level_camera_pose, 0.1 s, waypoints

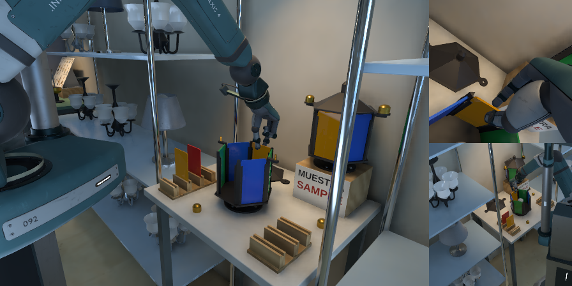R 139 260 751, -10 99 -2, 82 9 56, 4, tips 15 32 125, 16 58 126, 7 44 68. Base. Camera 427, 0 32 95, 100 0 0
R535565438490599498582509556004t500500500i500500500m500500500 B500500500

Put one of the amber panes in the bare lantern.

R532557438490599498582509556013t500495499i499509498m500500504
